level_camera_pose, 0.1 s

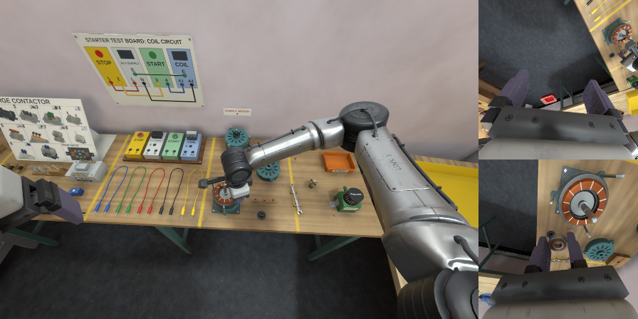R -9 590 283, 0 100 0, -32 0 95, 31. L -287 270 71, 0 100 0, 80 0 60, 94. Base. Camera 762, 0 81 59, 100 0 0
R498648321500600500468500595031 L428567268500600500580500560094 B500500500

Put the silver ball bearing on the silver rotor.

R490645328500600500468500595000
